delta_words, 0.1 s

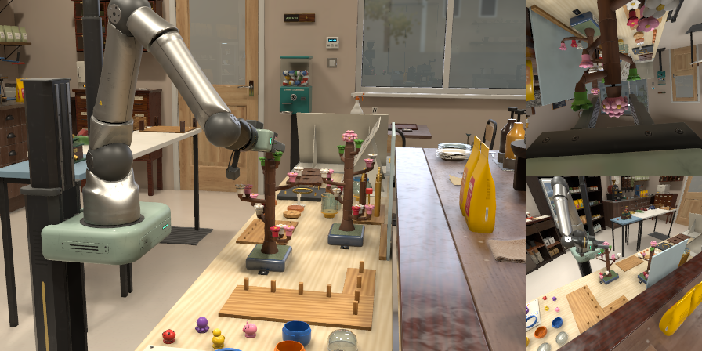R 19 222 1482, 47 29 83, -87 0 50, 49. Camera 526, 0 19 98, 100 0 0

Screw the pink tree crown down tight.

R left 1 away 1 tipnear 3 tipleft 2
